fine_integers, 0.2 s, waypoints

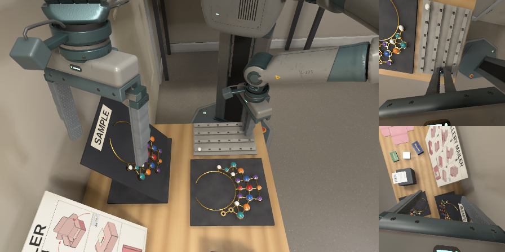R 809 -30 352, 25 0 -97, 0 -100 0, 128. L 435 158 21, 0 0 -100, -74 -67 0, 11. Base. Camera 961 211 697, -55 -28 -79, -40 91 -5
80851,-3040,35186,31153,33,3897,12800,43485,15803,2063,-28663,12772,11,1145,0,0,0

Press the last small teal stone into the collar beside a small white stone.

80855,-3053,35181,31154,34,3894,12800,43565,15872,2072,-28650,12770,-10,29,-6,-19,-3
